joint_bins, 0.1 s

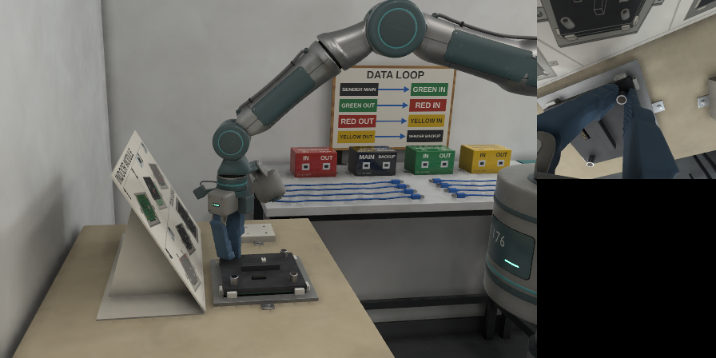R joints 11 67 65 0 48 -152, 717 -137 37, 0 0 -100, -63 -78 0, 15. Torso joints 258. Base. Camera 822 932 498, -16 -95 -27, -99 16 2

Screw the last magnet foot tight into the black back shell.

128 128 129 128 128 169 30 128 128 128 128
